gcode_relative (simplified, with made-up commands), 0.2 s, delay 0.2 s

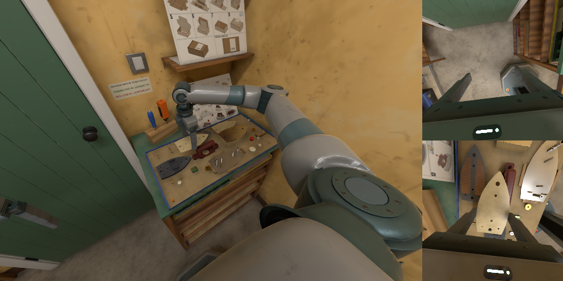R 608 -243 114, 1 0 -100, -100 2 -1, 93. L 496 345 142, 0 0 -100, 0 -100 0, 128. Base. Head -34 44. Camera 124 -46 620, 59 -40 -70, -56 -83 0

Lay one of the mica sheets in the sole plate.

T1 G91 G1 X-25.9 Y-37.3 Z-3.2 A0.0 B0.0 C0.0 S88.0
